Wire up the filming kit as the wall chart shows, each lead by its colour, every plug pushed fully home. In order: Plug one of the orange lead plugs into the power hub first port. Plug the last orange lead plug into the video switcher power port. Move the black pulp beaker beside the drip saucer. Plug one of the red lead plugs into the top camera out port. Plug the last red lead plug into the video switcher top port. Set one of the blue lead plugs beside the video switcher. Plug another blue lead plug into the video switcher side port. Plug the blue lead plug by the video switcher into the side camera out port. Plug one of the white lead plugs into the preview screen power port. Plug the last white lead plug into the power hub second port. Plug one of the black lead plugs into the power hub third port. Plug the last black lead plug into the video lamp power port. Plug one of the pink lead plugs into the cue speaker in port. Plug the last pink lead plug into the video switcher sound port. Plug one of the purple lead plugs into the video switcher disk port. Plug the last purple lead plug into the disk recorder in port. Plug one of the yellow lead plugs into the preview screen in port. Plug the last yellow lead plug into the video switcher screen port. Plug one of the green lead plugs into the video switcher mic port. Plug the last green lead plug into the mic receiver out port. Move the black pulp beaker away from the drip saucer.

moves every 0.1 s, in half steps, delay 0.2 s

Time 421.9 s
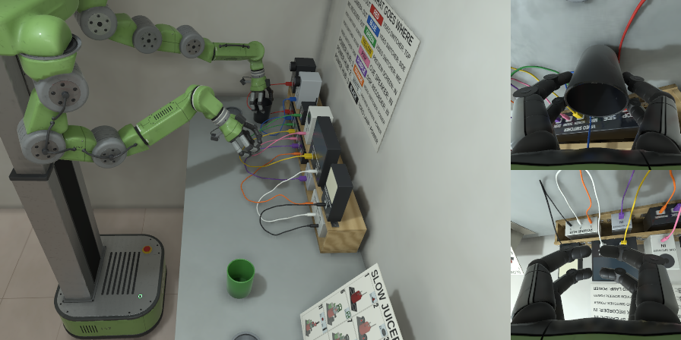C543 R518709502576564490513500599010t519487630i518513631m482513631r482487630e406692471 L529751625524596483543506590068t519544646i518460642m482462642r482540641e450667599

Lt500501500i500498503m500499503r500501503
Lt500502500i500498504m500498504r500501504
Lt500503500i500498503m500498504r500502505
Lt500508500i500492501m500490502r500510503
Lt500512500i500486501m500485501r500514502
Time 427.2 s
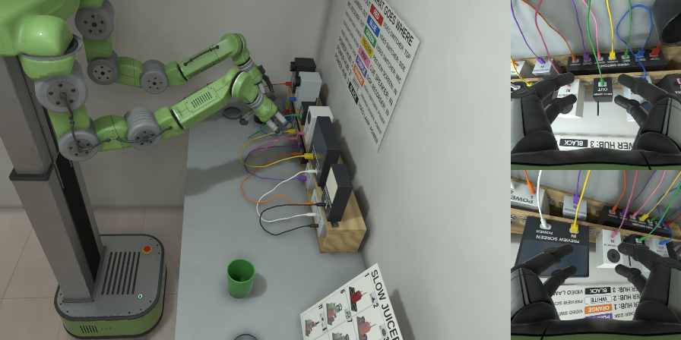C543 R537700526564572527461500592060t519462638i518539639m482538639r482462638e431679480 L528711582558581496507500600059t518538639i518463638m482462639r482538639e422689569

R425500450496524505500 L421480513501484504500
R426500451497524507500 L432484510501484504500
R432500454499522506500 L448488509499488503500
R445502462499518506500 L466494506499492503500
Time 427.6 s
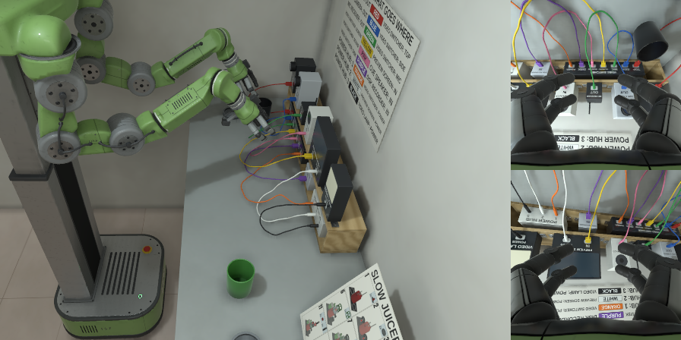C543 R523700517565574516476500597060t519462638i518539639m482538639r482462638e419683476 L512707585557582503495500600059t518538639i518463638m482462639r482538639e411691567

R457502469498514504500 L478496503501494502500
R471500479499510503500
R481500486499506503500
R488500493
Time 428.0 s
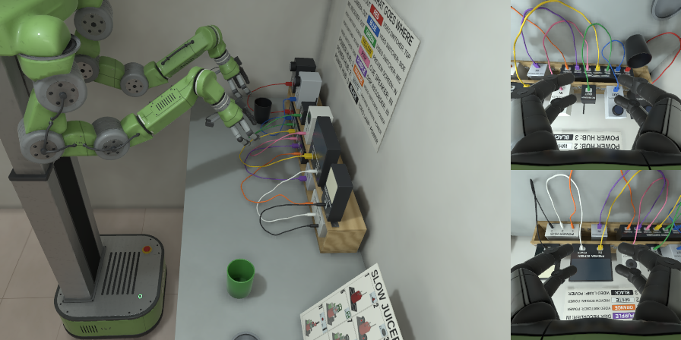C543 R511700509564576508488500599060t519462638i518539639m482538639r482462638e409684472 L506706586556583506489500599059t518538639i518463638m482462639r482538639e405692566

hold
L497498499
hold
hold
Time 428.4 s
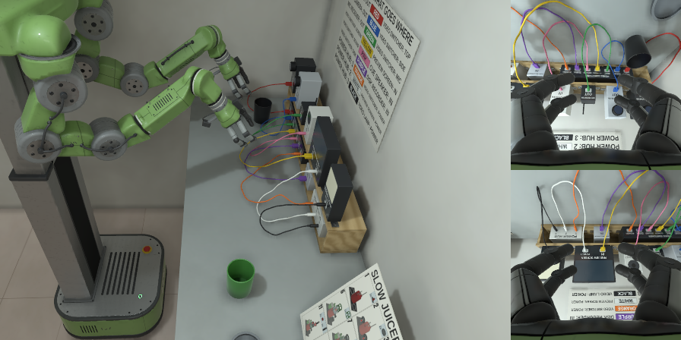C543 R510700508564577507489500599060t519462638i518539639m482538639r482462638e408684471 L506706586556583506489500599059t518538639i518463638m482462639r482538639e405692566

hold
hold
hold
hold
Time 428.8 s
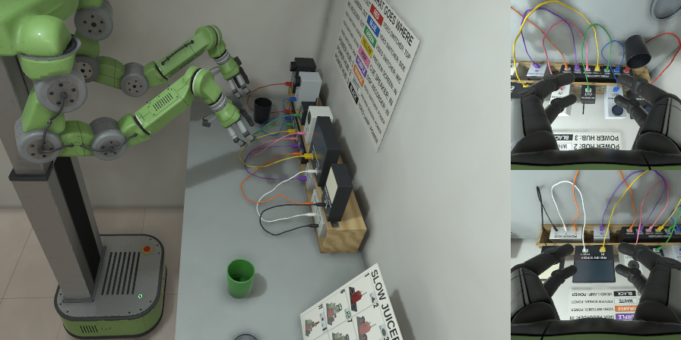C543 R510700508564577507489500599060t519462638i518539639m482538639r482462638e408684471 L506706586556583506489500599059t518538639i518463638m482462639r482538639e405692566

hold
hold
hold
hold
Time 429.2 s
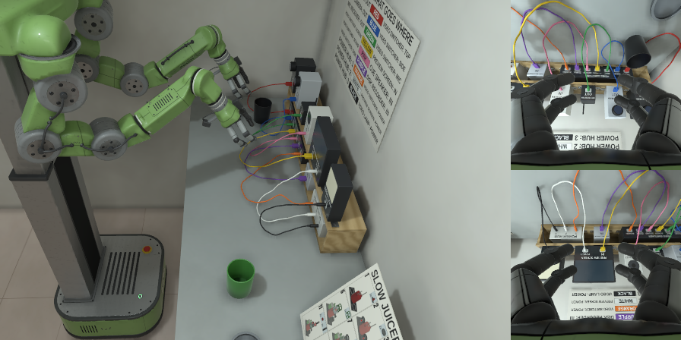C543 R510700508564577507489500599060t519462638i518539639m482538639r482462638e408684471 L506706586556583506489500599059t518538639i518463638m482462639r482538639e405692566

done
